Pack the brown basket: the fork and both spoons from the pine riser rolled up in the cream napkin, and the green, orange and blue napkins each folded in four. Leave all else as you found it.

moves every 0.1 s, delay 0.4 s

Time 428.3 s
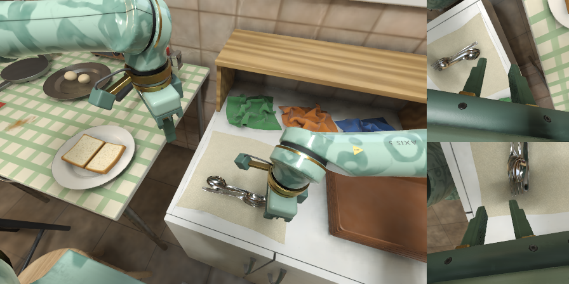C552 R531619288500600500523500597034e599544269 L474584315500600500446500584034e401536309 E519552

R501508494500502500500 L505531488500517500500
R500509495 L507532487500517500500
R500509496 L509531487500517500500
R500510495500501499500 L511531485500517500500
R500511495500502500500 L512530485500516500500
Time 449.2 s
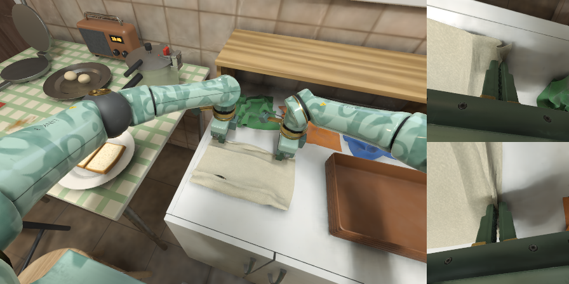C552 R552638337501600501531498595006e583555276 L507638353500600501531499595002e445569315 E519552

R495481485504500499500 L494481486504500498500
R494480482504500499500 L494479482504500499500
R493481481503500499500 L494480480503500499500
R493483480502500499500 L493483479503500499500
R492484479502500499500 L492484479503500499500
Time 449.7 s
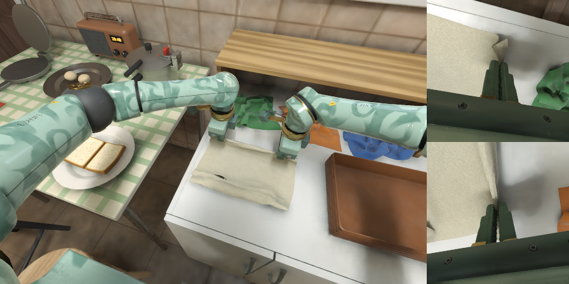C552 R551632334503600509531491595006e590549274 L506632350502600509531491595002e437567316 E519552

R491486478503500499500 L492486478502500499500
R491488477503500499500 L492488476502500499500
R491491476502500499500 L492491475502500499500
R491495475501500499500 L492495475502500499500
R491498474502500499500 L491499474502500500500
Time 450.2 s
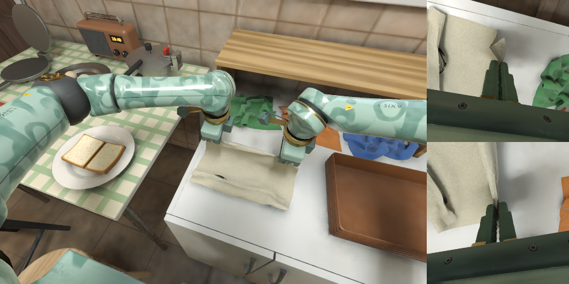C552 R547621323505599516531483594006e597541271 L502621339505598517531482593002e427562316 E519552

R491501474502500499500 L491501474502500500500
R491503474 L491503474502500500500
R490505474501500499500 L491505474501500499500
R490506474 L491505474501500499500
R490506474501500500500 L491506474501500500500
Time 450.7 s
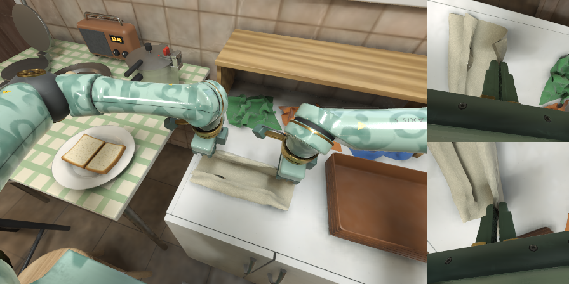C552 R543617311507598521530478593006e600537269 L498618326507598521530478593002e421560315 E519552

R491507475501500500500 L491507474501500500500
R492508476 L492508476
R492508479 L492509479
R493509481 L493510481
R495510484 L495510484
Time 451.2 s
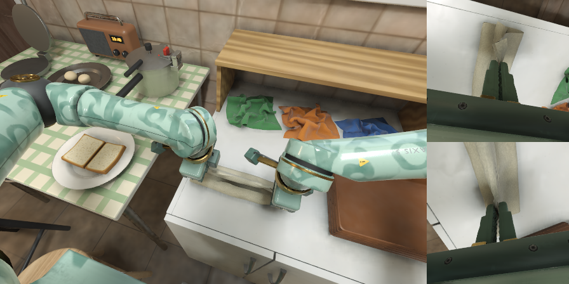C552 R538620297508597524530475592006e599538270 L493620313508597524530475592002e417562314 E519552

R495511486 L495511485
R495512487 L495512487
R496513488 L495513488
R497514489 L496514488
R497514489 L497514489
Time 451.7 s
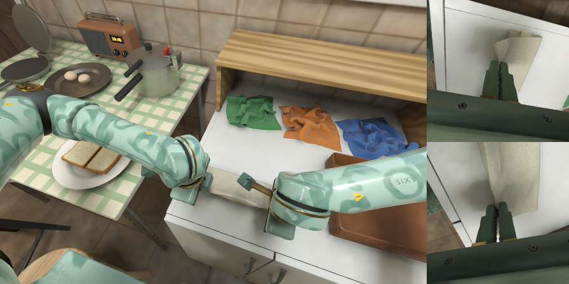C552 R534625287508597524530474592006e596542271 L489625302508597524530474592002e416566312 E519552

R497513490 L497513490
R497512492 L497511492
R498508495 L498508494
hold
R499500499
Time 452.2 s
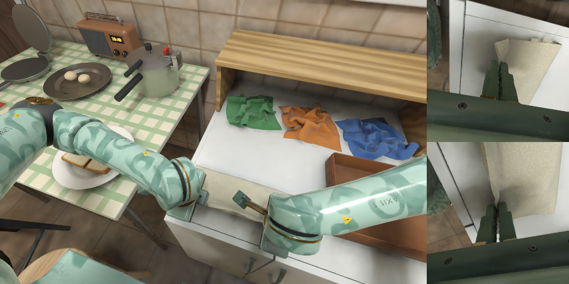C552 R532632281508597524530475592006e594548272 L487632296508597524530474592002e415572310 E519552

hold
hold
hold
R500501500497500501500 L499501500498500501500
R500502499494500502500 L499502499494500502500
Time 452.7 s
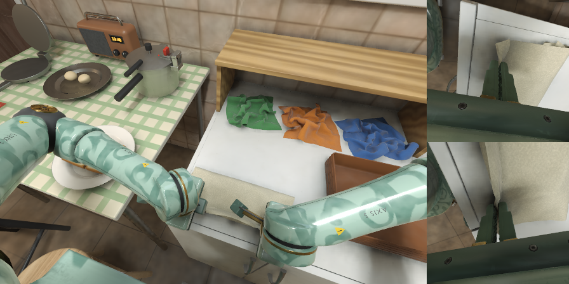C552 R531636278508597524530475592006e592551273 L486636293508597524530474592002e415574308 E519552

R500503498492500503500 L500503499492500503500
R500503498491500503500 L500503499491500503500
R499503498491500503500 L500503498490500503500
R499503498491500503500 L499503499490500503500
R499502498492500503500 L499503499492500503500
R500502498493500503500 L500502499493500502500
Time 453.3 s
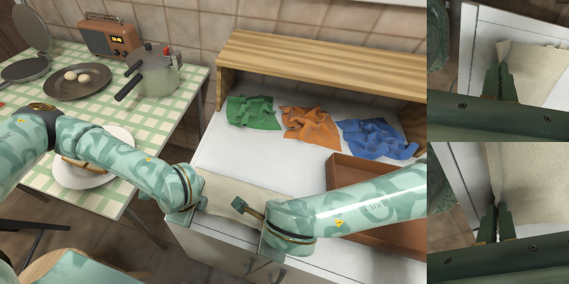C552 R531637278506598517531482594006e594552272 L486637293505598517531482593002e415573309 E519552

R500501499496500502500
hold
hold
hold
hold
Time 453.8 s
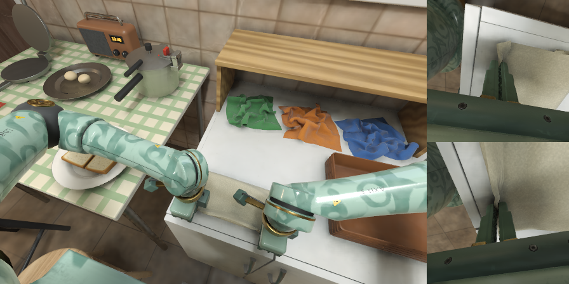C552 R531638277500600502531498595006e597554270 L486639292500600501531499595002e416572309 E519552

R499500497500500500520 L499500497500500500524
R498500494 L498500494
R498500493 L498500493
R498500493 L498499494
R498500493 L498499494
R498500493 L498499493
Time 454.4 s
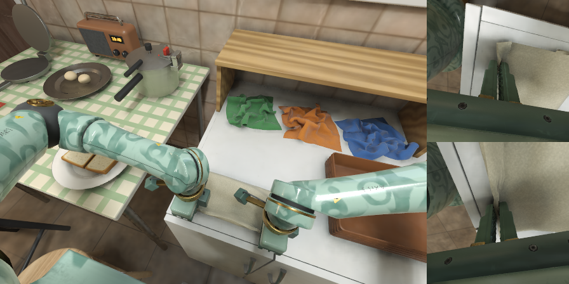C552 R531638277500600500531500595007e597554269 L486639292500600500531500595004e416572309 E519552

R498499493 L497500492
R497499492 L497500492
R497500491 L497500492
R497500491 L497500491
R497499492 L497499491
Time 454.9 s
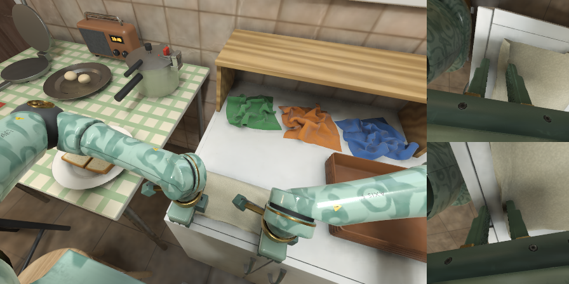C552 R530639274500600500531500595026e597555269 L485639289500600501531499595026e415572309 E519552

R497499492 L498499491
R498499492 L498499492
R498498492 L497498492
R498494494 L498494494
R498491496 L498491496
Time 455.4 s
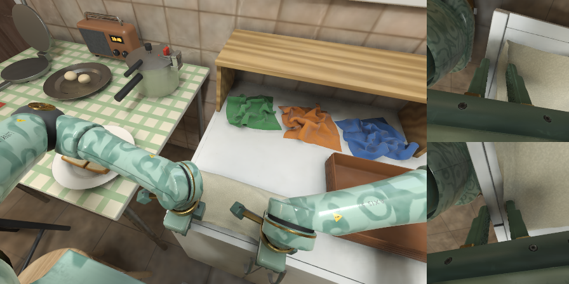C552 R528639270500600501531500595026e596556270 L483639285500600501531499595026e415573309 E519552

R499489498 L499489497
R500490499 L500490499
R500494499 L500493500
hold
hold
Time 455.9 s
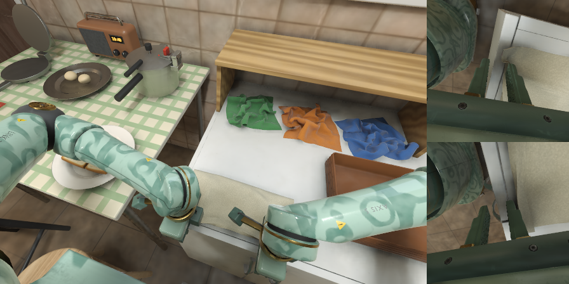C552 R527637266500600501531500595026e595556270 L482637281500600501531499595026e415573309 E519552

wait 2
R499495503500500499540 L498496503
R498490507500500499540 L496491507500499500500
R498485512500500500537 L492485513500498500500
R498483515 L490481518500497500500
R496483519 L489479521500496500500
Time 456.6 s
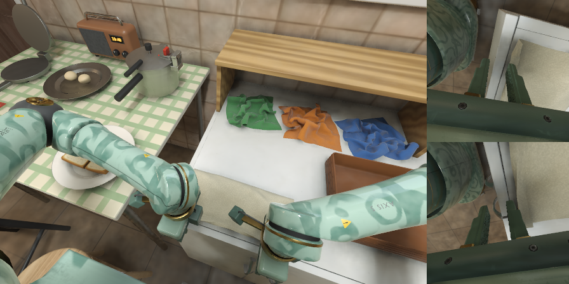C552 R527634266500600500531500595026e596554270 L482634281500600501531500595026e415571310 E519552

R495486522 L488480523500495500500
R494492526 L487481525500494500500
R493497530 L487481526500493500500
R491500534 L487483526500491501500
R490501536 L487485525500489501500
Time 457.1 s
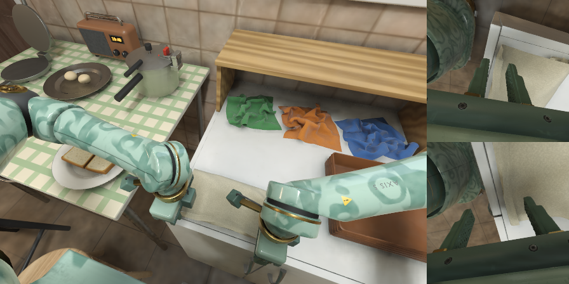C552 R526627272500600500531500595074e595548272 L478626289500600500527500596026e408563310 E519552

R489502538 L487486525500488500500
R489503537 L488486526500487500500
R490504533 L490487528500486500500
R492505527 L492487527501485500500
R494507519 L495487525501486500500
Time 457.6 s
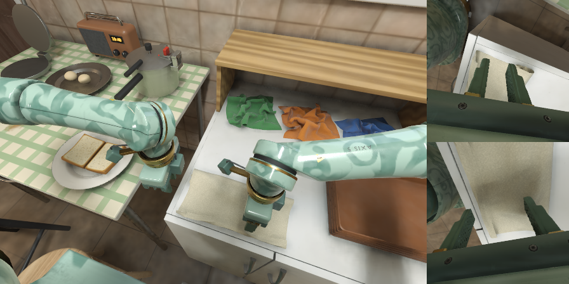C552 R522625289500600500531500595074e589547275 L471617302500600500513500599026e399554307 E519552

R497509511 L497489521500487500500
R499512507 L499491519500488500500
R499515505 L500492517500489500500
R499515502 L501493512501491500500
R500512500 L501495507501494500500
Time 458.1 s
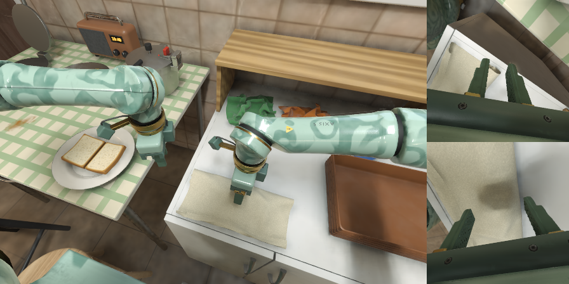C552 R517627304500600499531501595074e580549278 L466610316500600500487500599026e394549305 E519552

R500509499 L501496503500496501500
R500508499 L501497502500497500500
R500508500 L501498501500498500500
R500507500 L500498500500498500500
L500498500
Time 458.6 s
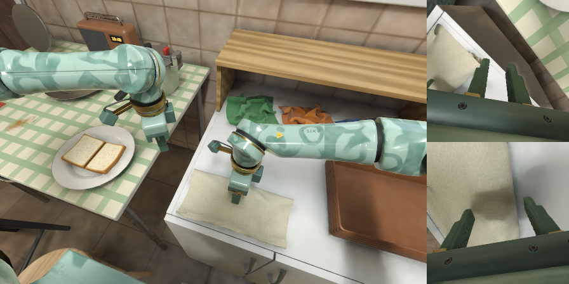C552 R516635307500600500531500595074e578553278 L466606324500600500470500595026e395547306 E519552

R500501499
hold
hold
R500500500500500500497
hold
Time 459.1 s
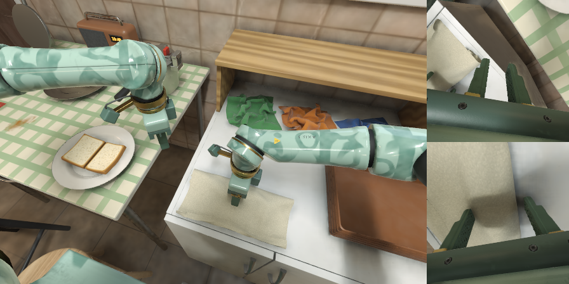C552 R516638307500600500531500595074e577556278 L466605325500600500466500594026e396546306 E519552

hold
R500500499500500500497
hold
R500500500500500500497
R500499500
R500499499500500500497
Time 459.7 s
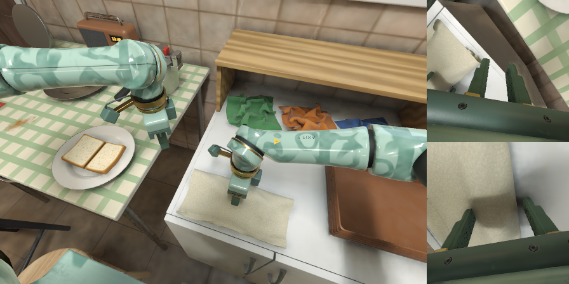C552 R516639307500600500531500595071e577556278 L466605325500600500466500594026e396546306 E519552

hold
R500500500500500500497
hold
R500499500500500500497
R500499499
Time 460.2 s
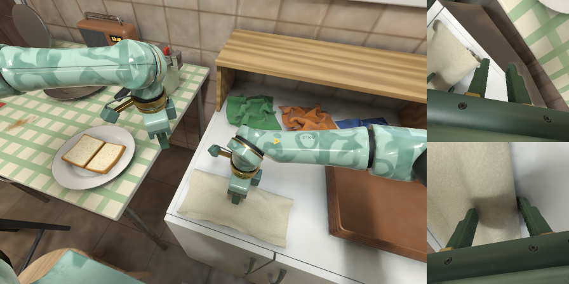C552 R516639307500600500531500595062e577556278 L466605325500600500466500594026e396546306 E519552

R500499499501500500497
hold
R500500500500500500497
hold
R500500500500500500497
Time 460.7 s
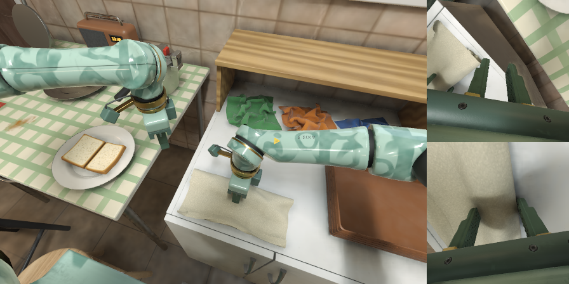C552 R516639307500600500531500595056e577556278 L466605325500600500466500594026e396546306 E519552

hold
R500499499500500500497
hold
R500500500500500500497
R500500500
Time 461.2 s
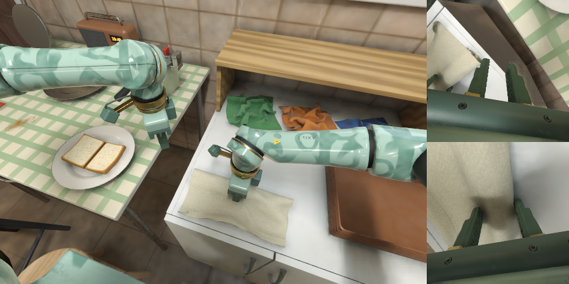C552 R516639307500600500531500595047e577556278 L466605325500600500466500594026e396546306 E519552

R500499499500500500497
R500499499
R500500500500500500497
hold
R500500500500500500497
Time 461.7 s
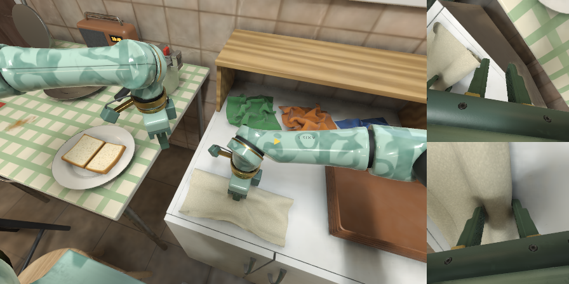C552 R516639307500600500531500595042e577556278 L466605325500600500466500594026e396546306 E519552

hold
R500499499500500500497
hold
R500500500500500500497
R500500500
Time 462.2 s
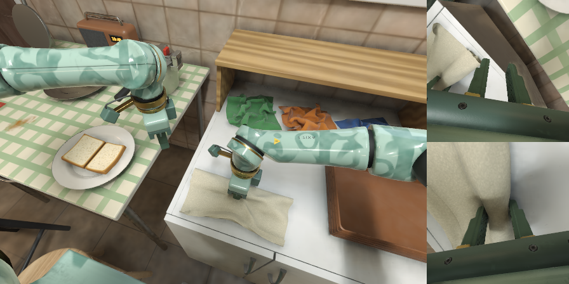C552 R516639307500600500531500595033e577556278 L466605325500600500466500594026e396546306 E519552

R500500499501500500497
hold
R500499500500500500497
hold
R500500500500500500497
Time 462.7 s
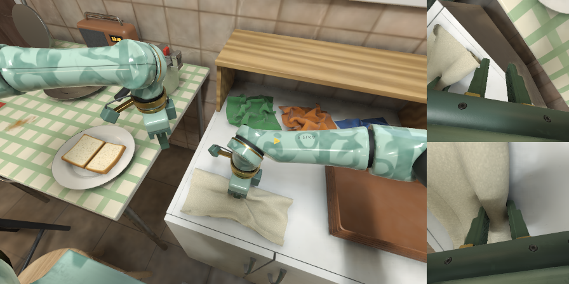C552 R516639307500600499531501595027e577556278 L466605325500600500466500594026e396546306 E519552

hold
R500500499500500500497
hold
R500499500500500500497
hold
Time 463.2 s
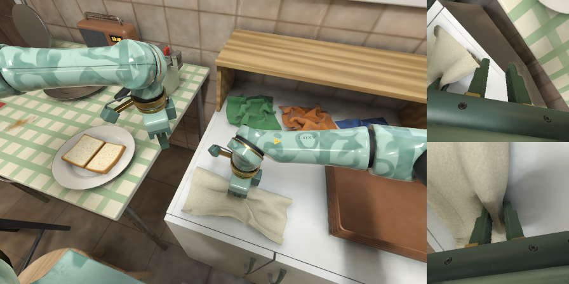C552 R516639307500600500531500595018e577556278 L466605325500600500466500594026e396546306 E519552

R500500500500500500497
hold
R500500499500500500497
hold
hold
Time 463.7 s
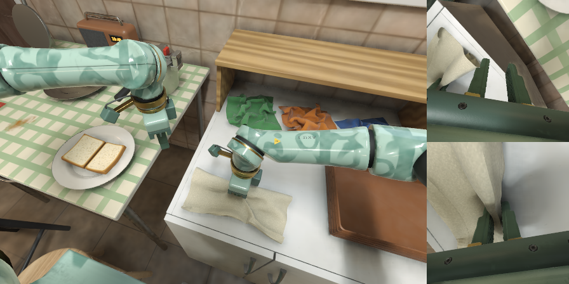C552 R516639307500600500531500595013e577556278 L466605325500600500466500594026e396546306 E519552

hold
R500497500
R500493500
R500491500
R500490499
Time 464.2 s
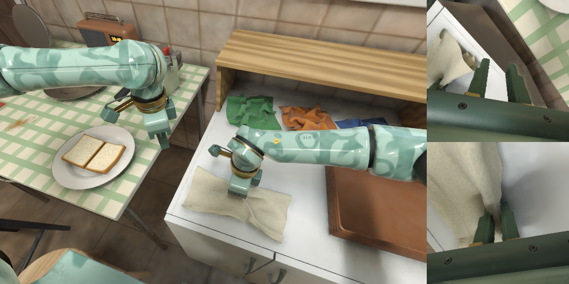C552 R516639307500600500531500595011e577556278 L466605325500600500466500594026e396546306 E519552

R499490499500500500497
R499490500500500500507
R500490500500500500507
R500489500
R501486500
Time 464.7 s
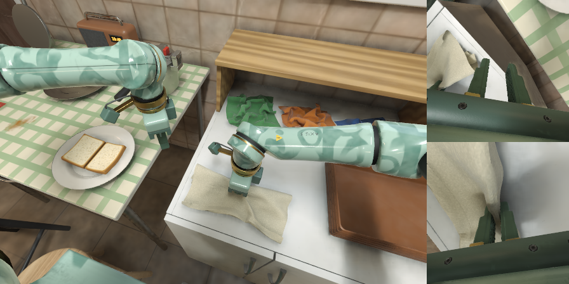C552 R516636307500600500531500595009e578554278 L466605325500600500466500594026e396546306 E519552

R501484499
R502483500
R502482500
R503482500
R504483500
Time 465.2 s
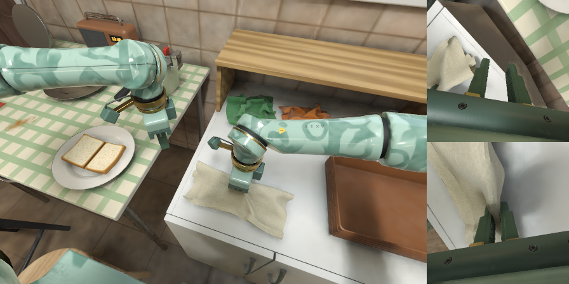C552 R516631307500600500531500595009e579550279 L466605325500600500466500594026e396546306 E519552

R505483501
R505483501
R504485500
R503488500
R502493500
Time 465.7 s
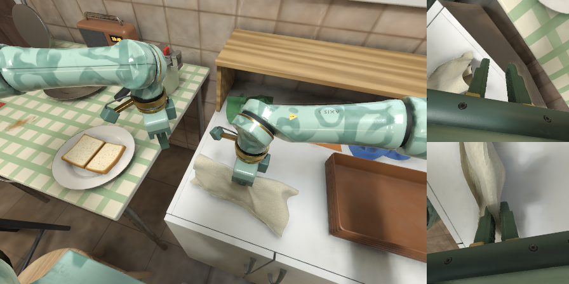C552 R517622307500600500531500595009e581544278 L466605325500600500466500594026e396546306 E519552

hold
hold
hold
hold
hold
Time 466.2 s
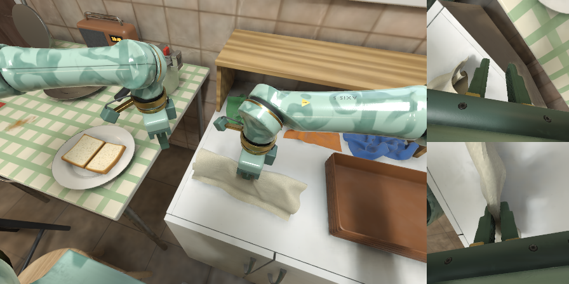C552 R519615307500600500531500595009e583540278 L466605325500600500466500594026e396546306 E519552

hold
R504495500
R508490500
R513484501
R515481501
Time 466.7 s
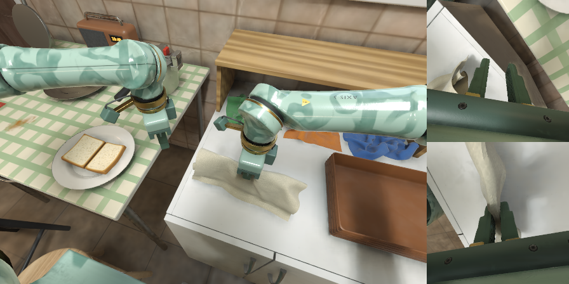C552 R520615307500600500531500595009e583540278 L466605325500600500466500594026e396546306 E519552

R518479502
R519480501500499500500
R521483501
R523488500
R528492499
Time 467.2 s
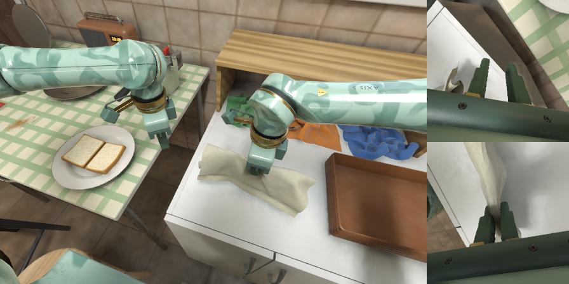C552 R524610308500600500531500595009e587536276 L466605325500600500466500594026e396546306 E519552

R532496498
R535497498
R535497497
R535498496500499499500
R535498495
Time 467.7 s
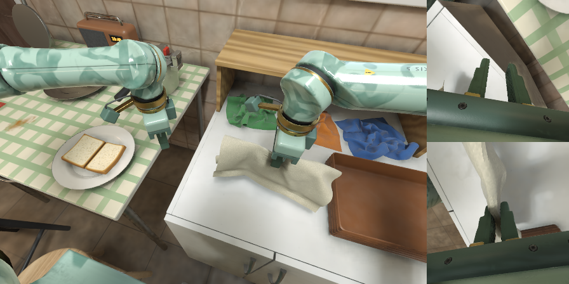C552 R535602309500600500530500595009e597531270 L466605325500600500466500594026e396546306 E519552

R536498494
R536498494
R535499494
R535498494
R535498494
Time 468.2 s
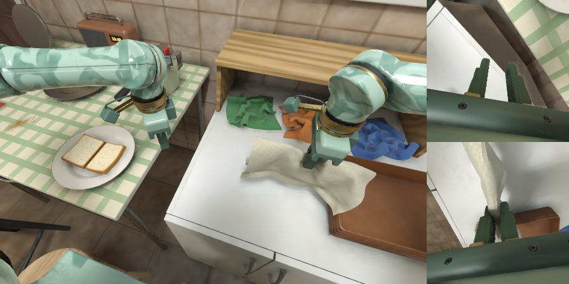C552 R555601308500600500529500596009e609529261 L466605325500600500466500594026e396546306 E519552

R535498494
R535499494
R536499494
R535499494
R535499494500499500500
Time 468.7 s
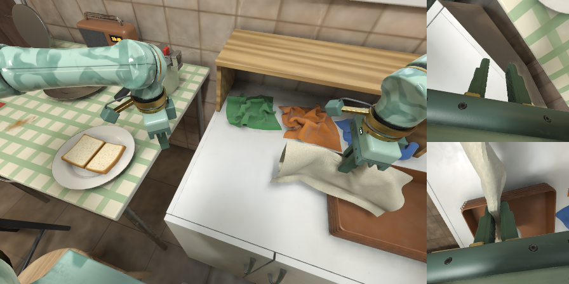C552 R574600305500600500529500596009e618529249 L466605325500600500466500594026e396546306 E519552

R535499495
R535499495
R531500495
R528501496
R526503497
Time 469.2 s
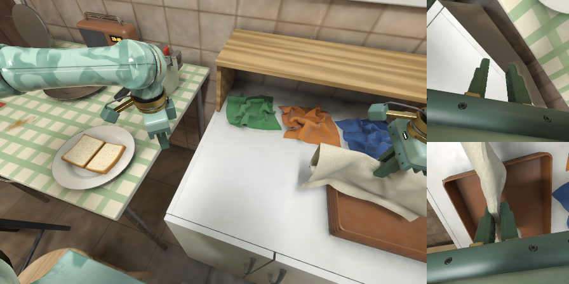C552 R593600302500600500529500596009e625529239 L466605325500600500466500594026e396546306 E519552

R526505497
R525507497
R525508497
R524509497
R523508497
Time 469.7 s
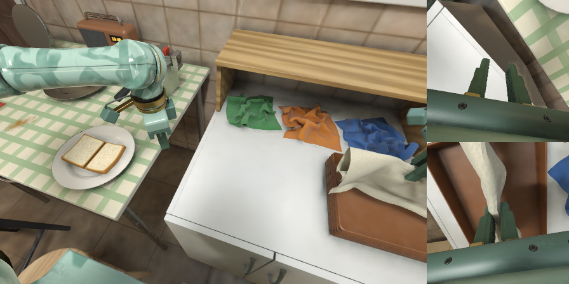C552 R610601300500600500528500596009e628530232 L466605325500600500466500594026e396546306 E519552

R518506497
R512504498
R506502499
R502500499
hold
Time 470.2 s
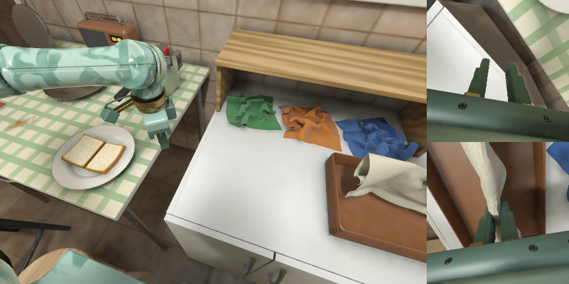C552 R623606299500600500528500596009e629533229 L466605325500600500466500594026e396546306 E519552

hold
hold
hold
hold
hold
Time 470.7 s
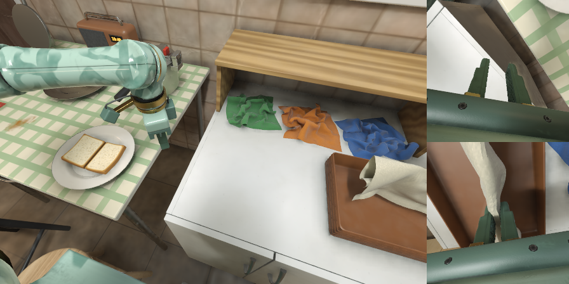C552 R626607299500600500528500596009e630534228 L466605325500600500466500594026e396546306 E519552

R500504501
R500510503
R500514504
R500516503
R500516501
R500516500
R499514498
R499512496499499500500
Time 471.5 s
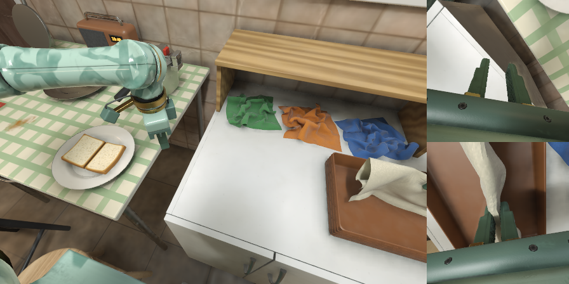C552 R626611300500600500528500596009e629536230 L466605325500600500466500594026e396546306 E519552

R498509492497500501500
R497507490496500501500
R496506489495500501500
R496506488495500502500
R496506488495500502500
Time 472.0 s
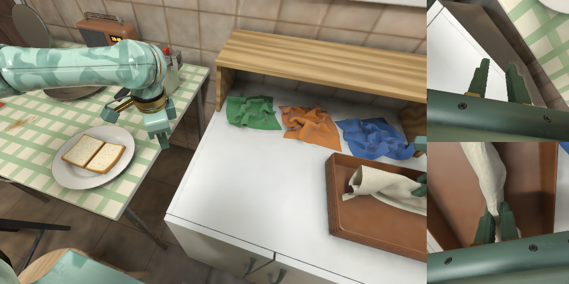C552 R626620300500600499528501596009e629539232 L466605325500600500466500594026e396546306 E519552

R496506489495500502500
R496505489494500502500
R496505489494500502507
R496506489493500502500
R496506488493500502500
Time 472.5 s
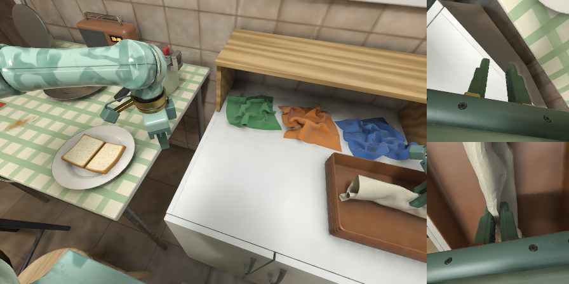C552 R624624294497599490528511595008e629541232 L466605325500600500466500594026e396546306 E519552

R497505488493500503500
R497505488493500503500
R496505489492500502500
R496504489492500502500
R497504489492500503500
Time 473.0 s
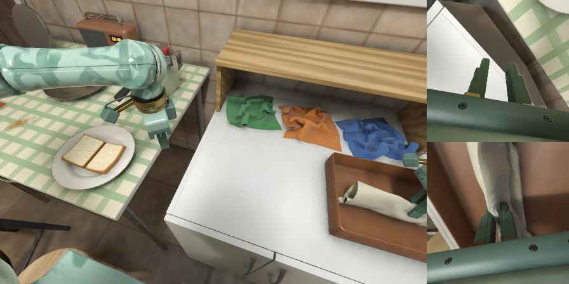C552 R622628288493597478527523593008e628542234 L466605325500600500466500594026e396546306 E519552

R497504489493500503500
R497504489493500502500
R497503490492500502500
R497503490492500503500
R497503490492500503500
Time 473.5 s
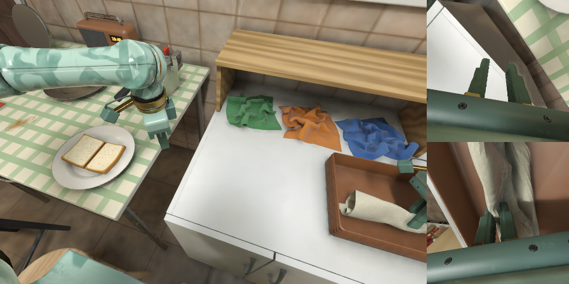C552 R621630283489593465526536590008e626544238 L466605325500600500466500594026e396546306 E519552

R497503489491500503500
R497503490491500502500
R497502491492500502500
R497502492493500502500
R498501494496500502500
